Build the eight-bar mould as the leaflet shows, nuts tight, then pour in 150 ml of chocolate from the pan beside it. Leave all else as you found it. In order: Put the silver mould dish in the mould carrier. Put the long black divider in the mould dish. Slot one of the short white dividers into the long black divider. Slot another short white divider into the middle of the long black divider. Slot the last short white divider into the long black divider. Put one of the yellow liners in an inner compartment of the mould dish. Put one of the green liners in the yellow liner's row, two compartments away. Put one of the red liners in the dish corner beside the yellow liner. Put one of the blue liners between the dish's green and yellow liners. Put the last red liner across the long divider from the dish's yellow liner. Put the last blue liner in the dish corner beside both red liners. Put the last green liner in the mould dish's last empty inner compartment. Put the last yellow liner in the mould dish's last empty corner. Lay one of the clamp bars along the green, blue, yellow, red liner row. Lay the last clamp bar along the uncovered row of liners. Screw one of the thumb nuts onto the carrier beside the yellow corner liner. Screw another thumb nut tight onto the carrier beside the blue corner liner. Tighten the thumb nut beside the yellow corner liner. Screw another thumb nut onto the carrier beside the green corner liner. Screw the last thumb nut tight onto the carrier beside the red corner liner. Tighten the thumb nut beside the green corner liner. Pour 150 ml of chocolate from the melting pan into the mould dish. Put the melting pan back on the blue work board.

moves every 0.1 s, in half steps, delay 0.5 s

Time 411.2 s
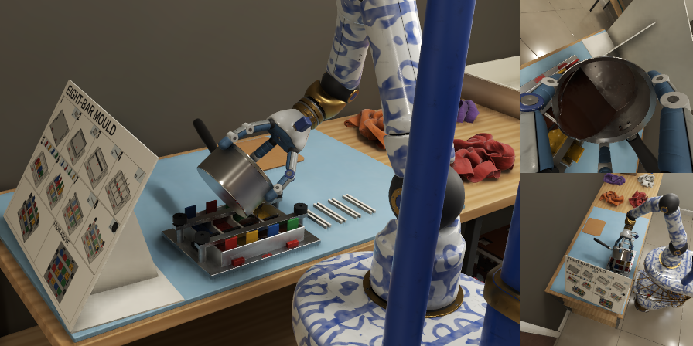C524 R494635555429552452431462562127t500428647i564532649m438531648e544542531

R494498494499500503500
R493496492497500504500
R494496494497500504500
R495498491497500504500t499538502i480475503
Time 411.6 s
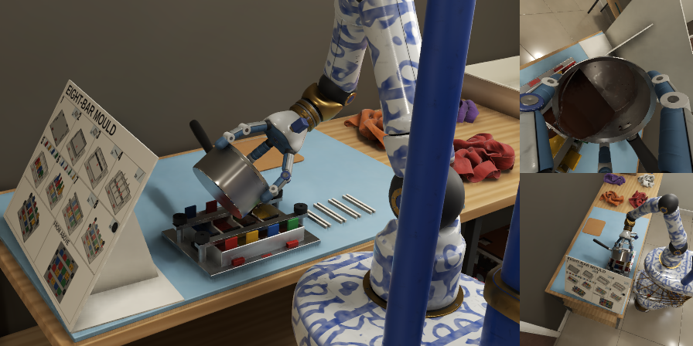C524 R492635554428549451432462562127t500428647i564532649m438531648e544542532

R498498488
R499498487500500504500
R503496485498500505500
R502496483
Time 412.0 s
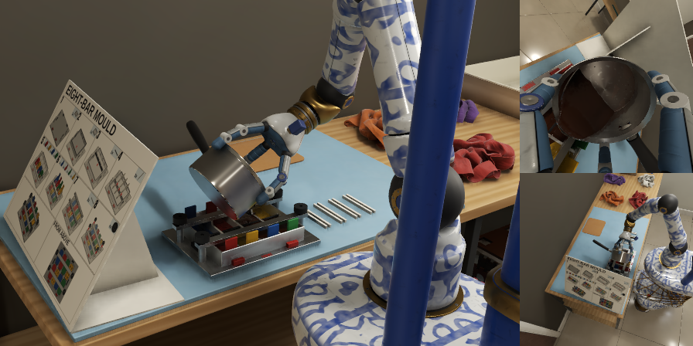C524 R491635552427547451433461563127t500428647i564532649m438531648e543542532

R500498484497498504500
R498498488497498504500
R498498492497500504500
R496496493498500505500
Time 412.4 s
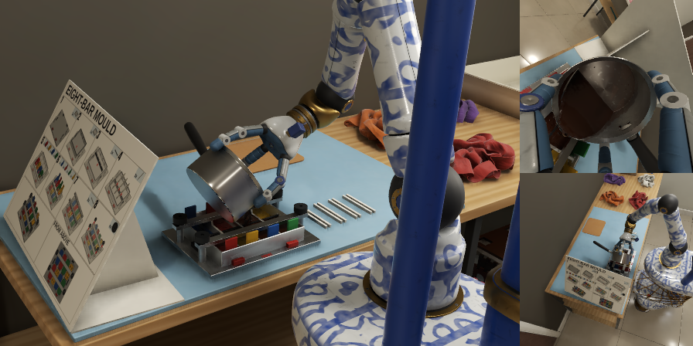C524 R490635549426545450434460564127t500428647i565533649m438531648e543542531

R494498494
R494498494497500504500
R494498494497500504500
R494498494497500504500
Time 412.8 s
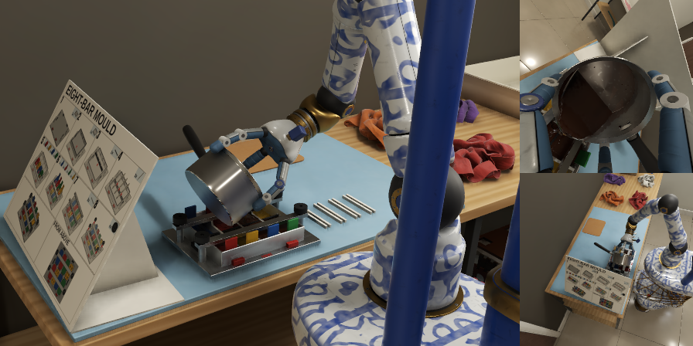C524 R490635546425542449434460564127t500428647i565533649m438531648e543542531

R493498495497500504500
R493496495498500505500
R494496494498500505500
R495498496497500504500
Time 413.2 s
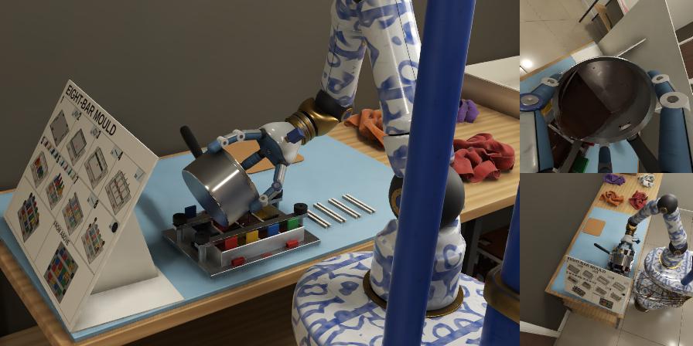C524 R488635545424540449435460564127t500428647i565533649m438531648e543542532

R494498497497500504500
R492498498498500505500
R490498499497500506500
R488498502
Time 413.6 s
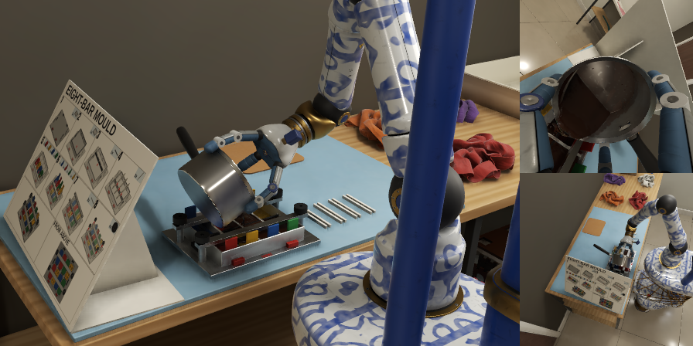C524 R486635544423537448436459565127t500428647i565533649m438531648e542543532

R487498505497500504500
R487496505498500505500
R488498507497500506500
R487498505
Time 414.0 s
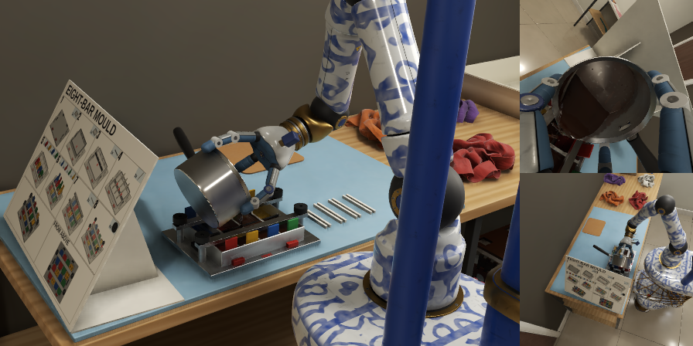C524 R485635543422534447437459566127t500428647i565533649m438531648e540544534

R489498504498502505500
R492498498497502506500
R494498497497500506500
R494498497498500505500
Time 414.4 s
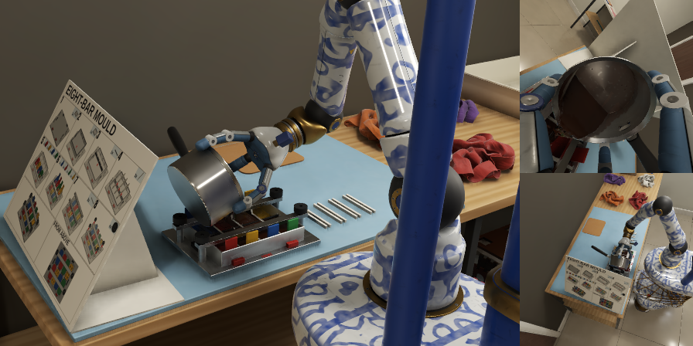C524 R481635544421530446438458567127t500428647i565533649m438531648e539546536

R494498497497500504500
R495498496496500505500
R495498496497500506500
R495498496497500506500
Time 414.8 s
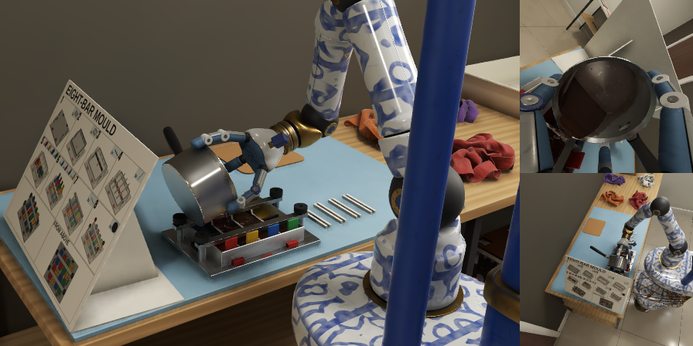C524 R479635544420526446440458568127t500428647i565533649m438531648e537547538

R494498494497500506500
R494498494497500506500
R495498496497500506500
hold
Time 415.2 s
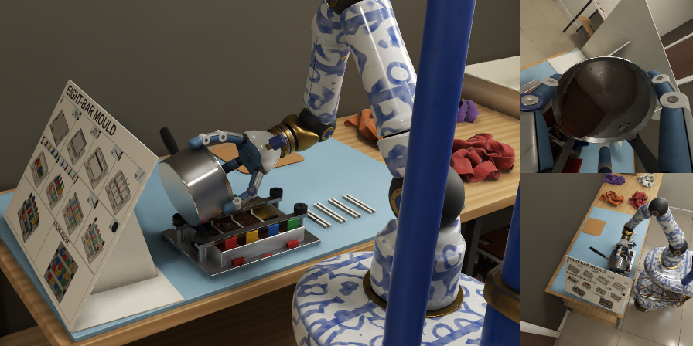C524 R478635544419523446441457569127t500428647i565533649m438531648e536549539

hold
hold
R500498500
R501498497
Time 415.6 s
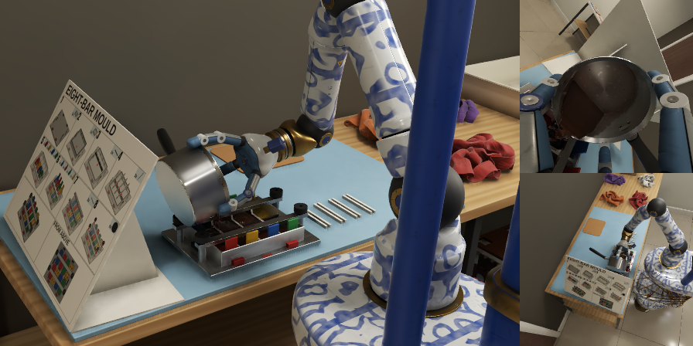C524 R476635542418518445443457570127t500428647i565533649m438531648e535550541

R500498484495500507500
R498498471491500512500
R500500475494500510500
R503498485
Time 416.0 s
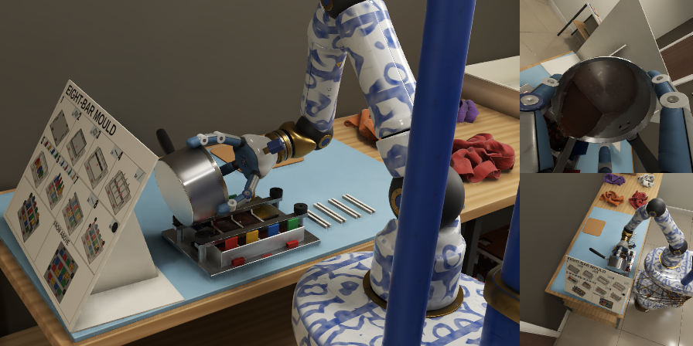C524 R476635542418518445443457570127t500428647i565533649m438531648e535550541

R502498492
R503498496
hold
R502498499
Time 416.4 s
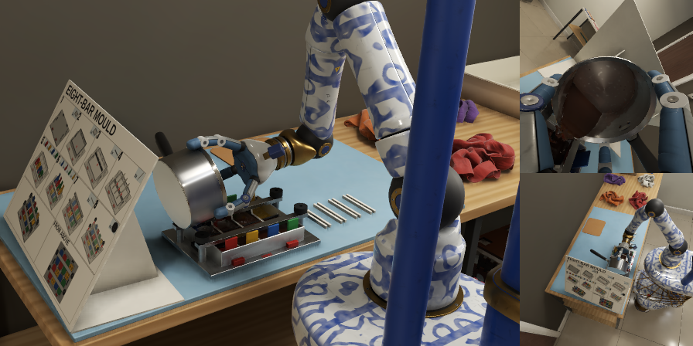C524 R476634538417511445446457572127t500428647i565533649m438531648e534552543

hold
hold
Rt499538502i479476503
R500496500500500500500
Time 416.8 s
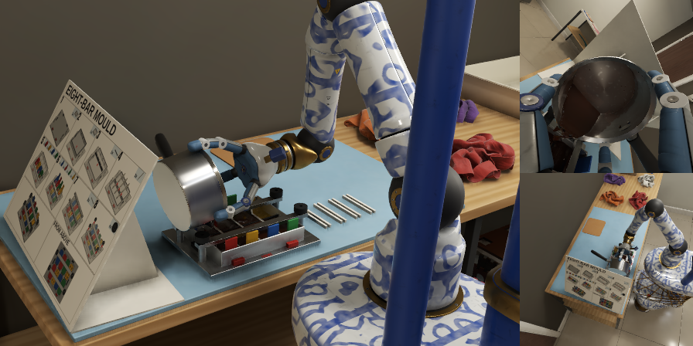C524 R476634537417511445446456572127t500428647i565533649m438531648e534552543

R493492504504500495500
R487488510509500491500
R491488508512500484500
R498490505516500480500
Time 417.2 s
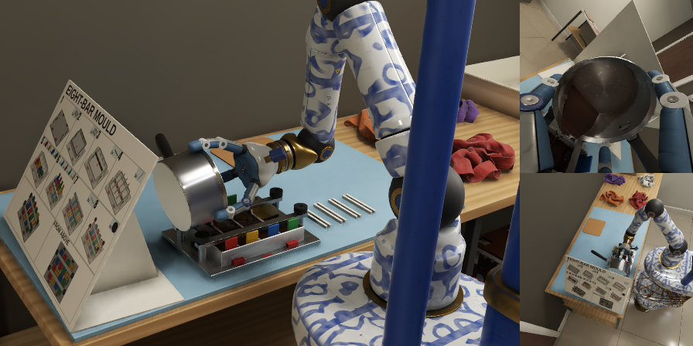C524 R476634537417511444446456572127t500428647i565533649m438531648e534552543

R508492507519500476500
R514494508521500472500
R518498511523500471500
R518500513523500471500
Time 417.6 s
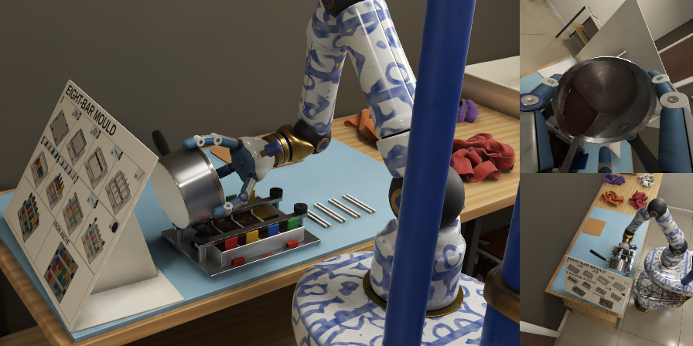C524 R474633538419520445442457570127t500428647i565533649m438531648e536548537

R518502515520500470500
R518500515520502470500
R519500514523500471500
R521502513523500471500
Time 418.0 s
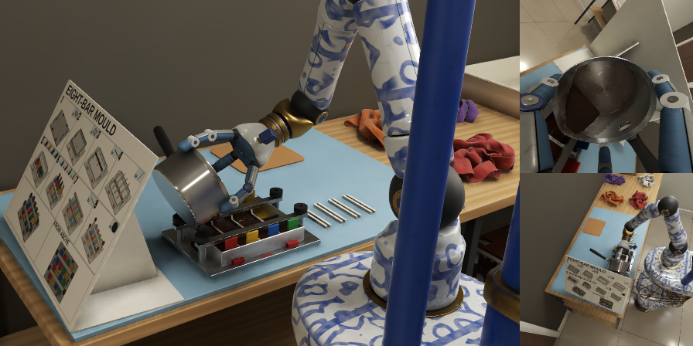C524 R477633540426544450433460563127t500428647i565533649m438531648e542540526

R520504516521500472500
R519504514519500476500
R512502509512500484500
hold
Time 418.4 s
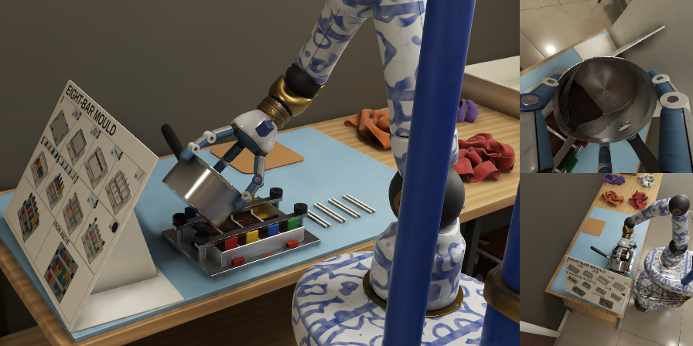C524 R482635543439567458425467557127t500428647i565533649m438531648e548536517

hold
hold
hold
hold
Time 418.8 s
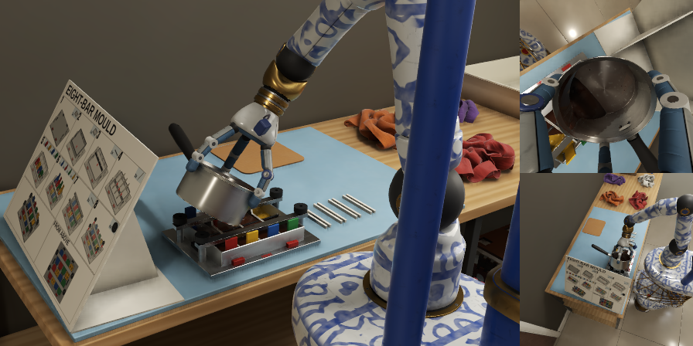C524 R486637546452582468420474554127t500428647i565533649m438531648e551535513

hold
hold
hold
hold
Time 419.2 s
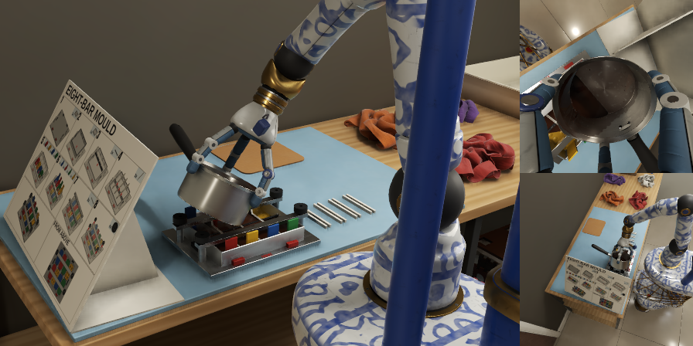C524 R486637546453582468419474554127t500428647i565533649m438531648e551535513

hold
hold
hold
hold
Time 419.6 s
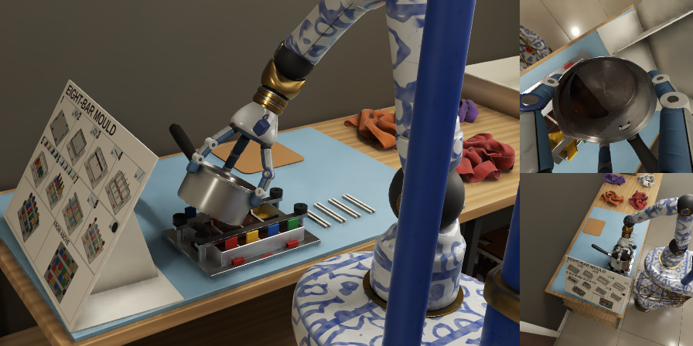C524 R486637546453582468419474554127t500428647i565533649m438531648e551535513

hold
hold
hold
hold
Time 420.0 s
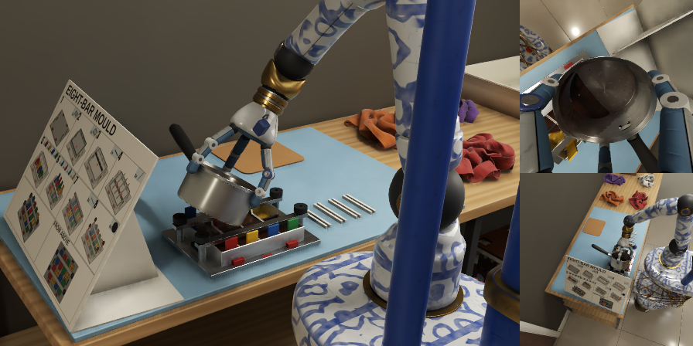C524 R486637546453582468419474554127t500428647i565533649m438531648e551535513

hold
hold
hold
hold
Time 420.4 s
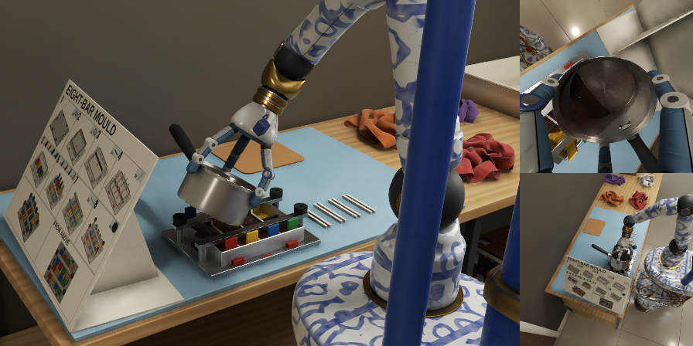C524 R486637546453582468419474554127t500428647i565533649m438531648e551535513

hold
hold
hold
hold
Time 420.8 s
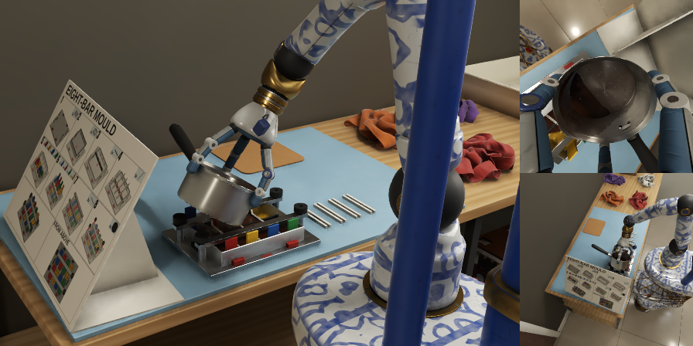C524 R486637546453582468419474554127t500428647i565533649m438531648e551535513

hold
hold
R502482508
R504466519502504499500
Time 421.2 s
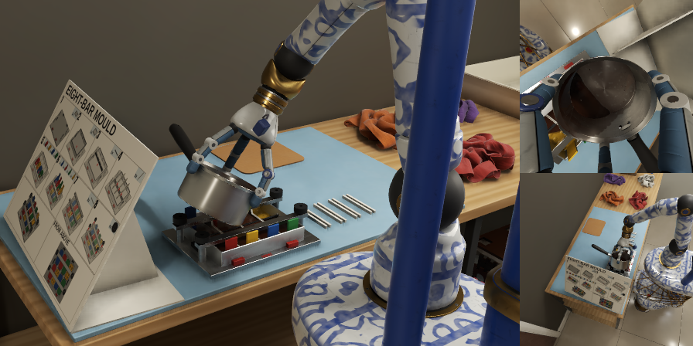C524 R486637546453582468419474554127t500428647i565533649m438531648e551535513

R508464539498514492500
R510472559494526485500
R509482577492534482500
R511490585492538482500
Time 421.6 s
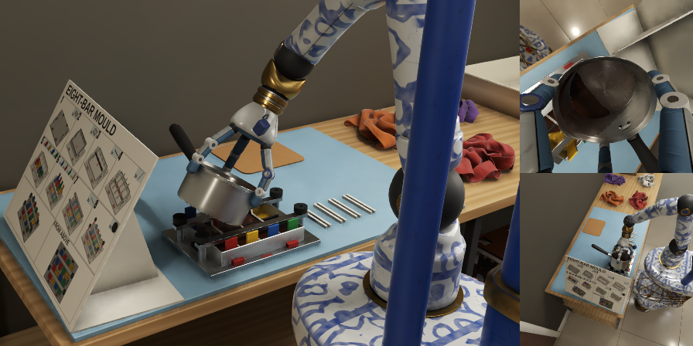C524 R486635547453582468419474553127t500428647i565533649m438531648e551535512

R512496587494538481500e460516531
R512500587494538481500
R512502587496540481500i478476503
R513504589496542481500
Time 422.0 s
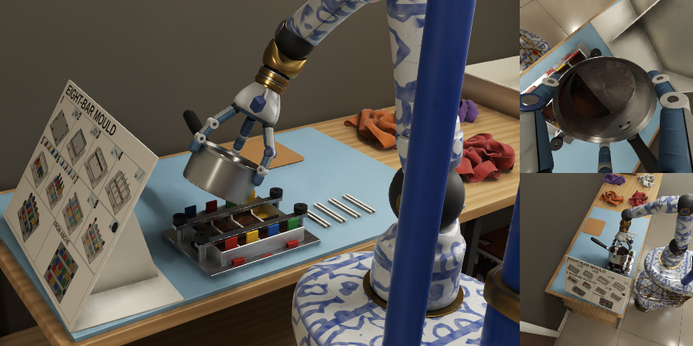C524 R488630559456585472428485568127t500428647i565533649m438531648e550535515

R511504585497542483500
R512508587499542482500
R511508585499540482500
R511510585500540484500
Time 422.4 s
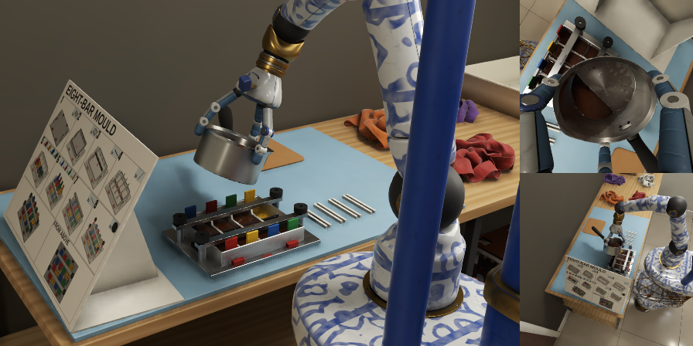C524 R491630579462590479450499586127t500428647i565533649m438531648e541539522

R512510587501542486500
R512512587503542485500
R511514585503542485500
R511516585504542486500
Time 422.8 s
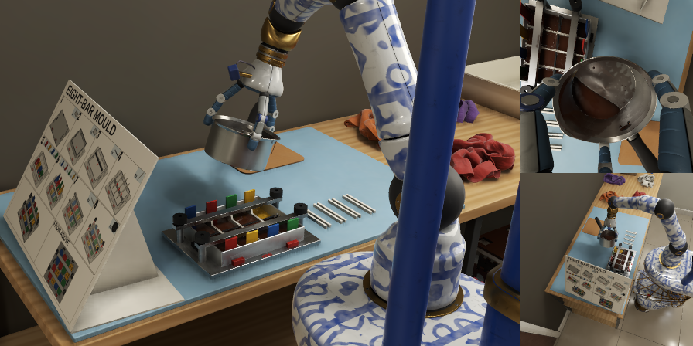C524 R493632598471595486479507597127t500428647i565533649m438531648e533546532

R511516585505542488500
R510518584507542487500
R510522584507544487500
R510524584508544489500
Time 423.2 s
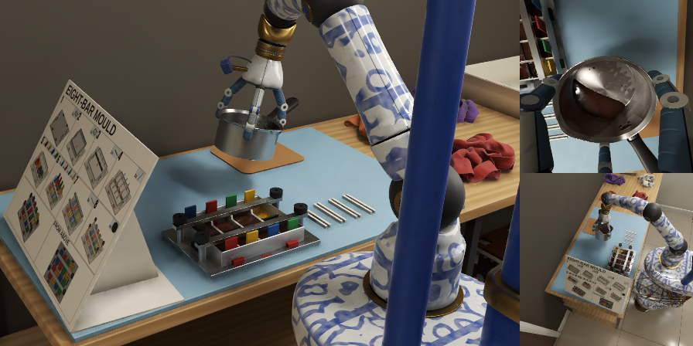C524 R496636617479598494512509599127t500429647i565533649m438531648e526556543

R509528582509542488500
R509534573509538491500
R508542555506526494500
R506544536505514497500
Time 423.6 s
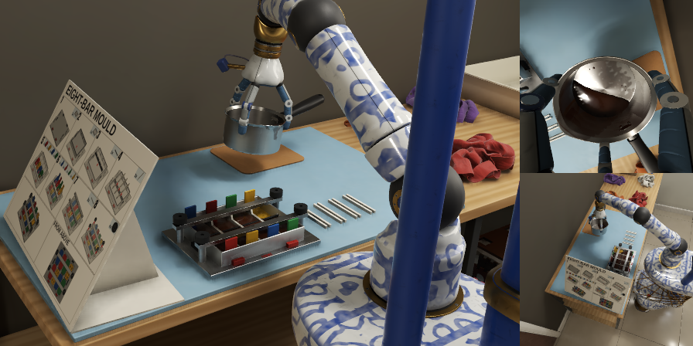C524 R499640636489599501544504590127t500429647i565533649m438531648e523571556

R501538518
R498528505
R500516500
R502508499
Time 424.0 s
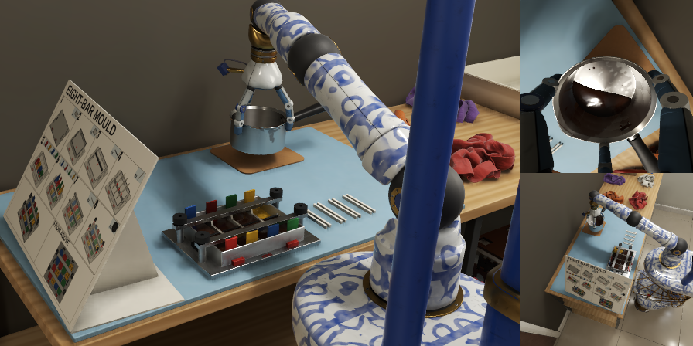C524 R502648651497600506566497575127t500428647i565533649m438531648e526589569

R500506500
Ri477476503m527473500
hold
hold
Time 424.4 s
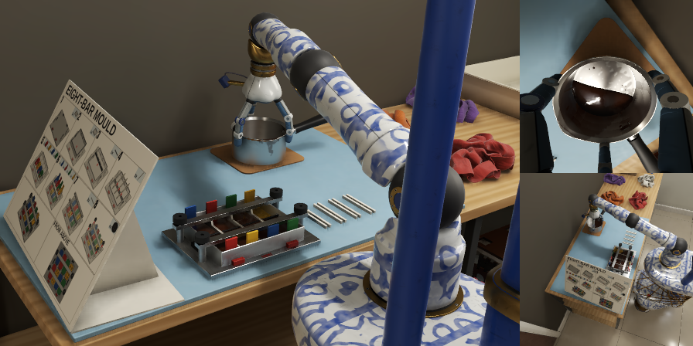C524 R502655653498600508568496573127t500429647i565533649m438531648e526593570

hold
hold
R500504500t500534502i476482504m527479501
R501506502502500499500t500515503i490490503m511489502
